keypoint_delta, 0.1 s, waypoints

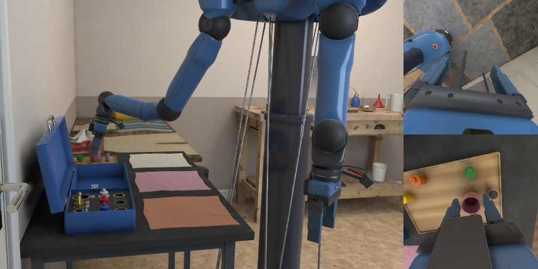R -450 399 1745, -24 97 -5, -24 0 97, 53. L 292 383 915, 0 100 0, -56 0 -83, 94. Base. Camera 455, 1 18 98, 100 -3 0

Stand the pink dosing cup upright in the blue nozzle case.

R500499501498500504500500495 L500500500501499500499499501 B500500500
